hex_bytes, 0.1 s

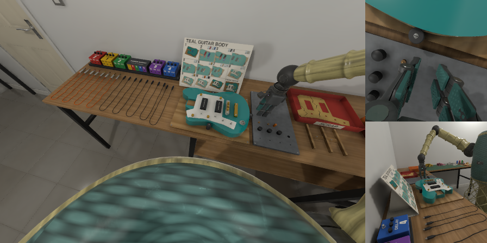R 453 573 475, 0 100 -1, 25 1 97, 31. Base. Head 7 55. Camera 636, 0 82 57, 100 0 0

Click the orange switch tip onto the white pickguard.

7B97D9802800800800BA0800800800800800
